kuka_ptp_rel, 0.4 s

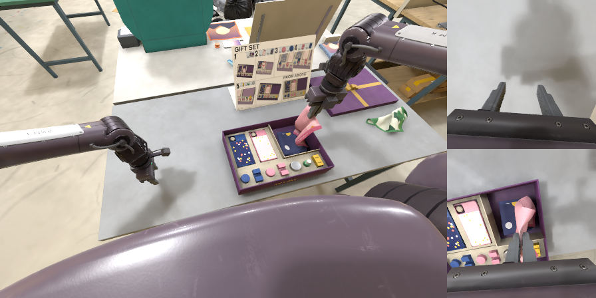R joints 122 69 -135 92 -75 10 -64, 459 -453 198, 0 0 -100, -12 -99 0, 4. L joints 90 40 -123 102 -57 -7 60, 428 192 47, 0 0 -100, -100 0 0, 55. Torso joints 819. Base. Head -14 60. Camera 121 -18 693, 48 -12 -87, -24 -97 0

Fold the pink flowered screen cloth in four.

R: PTP_REL {A1 -5.45, A2 -1.10, A3 3.36, A4 1.66, A5 1.94, A6 -1.72, A7 2.00}
R: GRIP(0.0)
L: PTP_REL {A1 0.14, A2 0.06, A3 0.05, A4 0.13, A5 -0.14, A6 0.07, A7 0.06}
SET_torso({t1 -1.2})
